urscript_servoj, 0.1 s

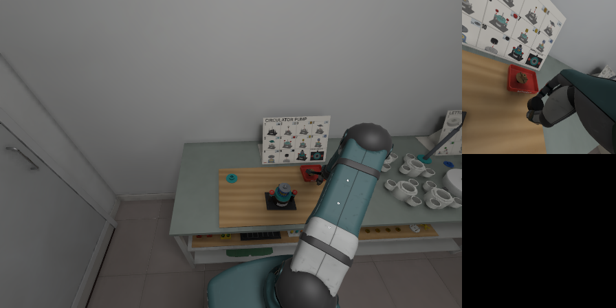R joints 43 57 99 -13 0, 510 -400 913, 1 0 -100, 73 -68 1, 15, tips 16 27 124, 16 68 125, 6 45 63. Torso joints 787. Camera 18 158 1739, 67 -12 -73, -18 -98 0
servoj([0.7514, 0.9887, 1.7198, -0.2213, 0.0038])
rq_move(216)
set_thumb([0.016, 0.027, 0.124])
set_index([0.016, 0.068, 0.125])
set_middle([0.006, 0.045, 0.063])
set_torso([0.787])

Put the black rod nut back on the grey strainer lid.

servoj([0.6971, 0.8781, 1.8585, -0.2443, 0.0082])
rq_move(254)
set_thumb([0.016, 0.036, 0.122])
set_index([0.017, 0.060, 0.123])
